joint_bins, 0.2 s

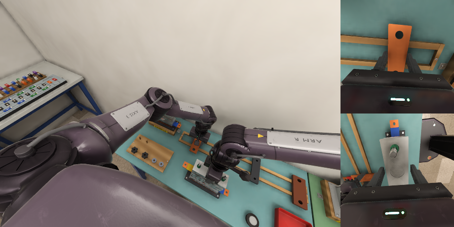R joints 96 16 -120 114 -63 -6 95, 348 -44 175, 0 -1 -100, -100 1 0, 67. L joints 72 3 -119 47 -55 6 140, 541 70 26, 0 0 -100, 0 100 0, 48. Torso joints 873. Base. Camera 125 37 779, 56 31 -77, 48 -88 0

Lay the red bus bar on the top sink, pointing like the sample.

128 128 128 128 128 128 128 157 128 128 128 128 128 128 128 87 128 128 128 128
